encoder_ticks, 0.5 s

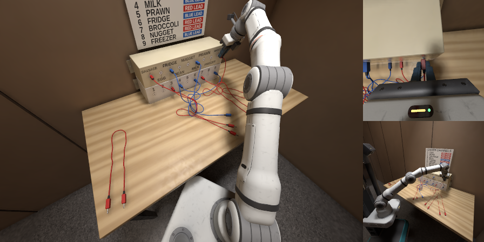R joints -18 47 35 18 78 -40, 756 293 179, 23 39 -89, 84 -54 -2, 11. Torso joints 286. Base. Head 26 52. Camera -10 182 491, 56 27 -78, 43 -90 0
1846,2578,2443,2253,2938,1592,11,286,0,0,2048,2341,2636

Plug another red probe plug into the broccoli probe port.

1840,2600,2407,2252,2939,1599,0,286,0,0,2048,2341,2636
